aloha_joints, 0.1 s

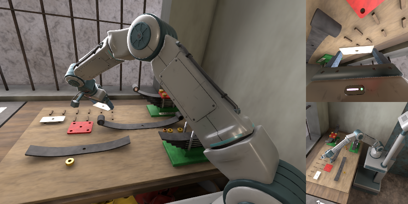R joints -29 50 15 74 -57 60 -74, 662 300 100, 47 -36 -81, 61 80 0, 97. Torso joints 495. Base. Camera -32 256 462, 86 -27 -44, -25 -96 11
[-0.498, 0.879, 0.267, 1.297, -0.989, 1.051, -1.284, 0.88, 0.495, 0.000, 0.000, 0.000]

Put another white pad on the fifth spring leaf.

[-0.480, 0.847, 0.270, 1.340, -0.944, 1.135, -1.167, 0.85, 0.496, 0.000, 0.000, 0.000]
